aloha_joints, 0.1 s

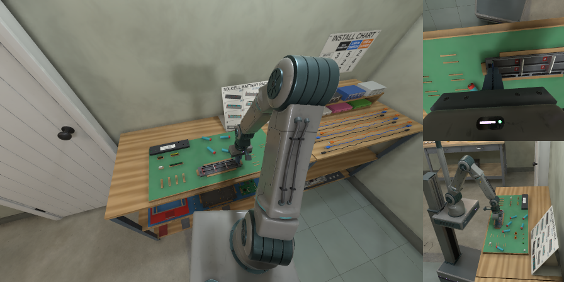R joints 9 27 9 130 -11 25 -6, 440 -6 59, 0 0 -100, -26 97 0, 1. Torso joints 551. Base. Camera 2 149 720, 66 -1 -75, -2 -100 0
[0.158, 0.463, 0.164, 2.261, -0.186, 0.430, -0.101, 0.01, 0.551, 0.000, 0.000, 0.000]

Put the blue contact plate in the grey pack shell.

[0.153, 0.475, 0.160, 2.263, -0.190, 0.416, -0.096, 0.00, 0.551, 0.000, 0.000, 0.000]
